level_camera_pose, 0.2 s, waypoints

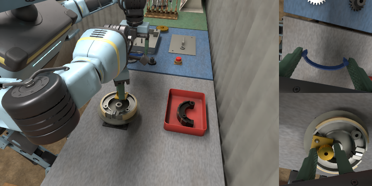R -63 459 529, 1 100 -1, 26 -1 -97, 32. L -16 417 754, 0 100 0, 98 0 -21, 86. Base. Camera 548, 1 66 75, 100 -1 0
R484615382501600499526499403032 L496604438500600500598500479086 B500500500

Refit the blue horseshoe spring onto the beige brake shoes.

R484614382501600499571499429032 L496604438500600500598500479080
